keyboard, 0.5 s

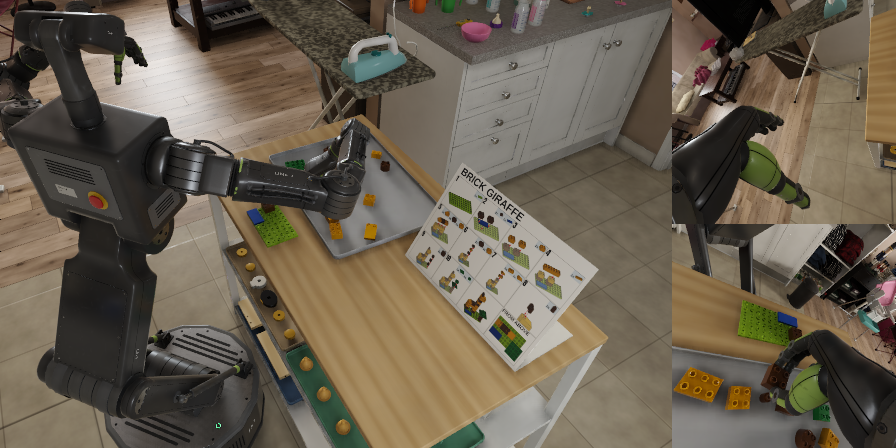R -51 989 1171, 1 100 0, -100 1 -6, 26, tips 15 25 124, 24 66 126, 6 66 125, -10 40 59, -21 40 54. L -599 735 1426, 0 100 0, -36 0 -93, 96, tips 15 12 123, 21 -106 124, 4 -106 125, -13 -107 122, -28 -104 102. Base. Camera 1070, 0 69 73, 100 0 0

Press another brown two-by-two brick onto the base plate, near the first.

R> a111 f25 s27 k1 q22 x15 thumb 0 -2 1 index 0 1 0 ring 0 1 -1 little 0 1 -1 L> w1
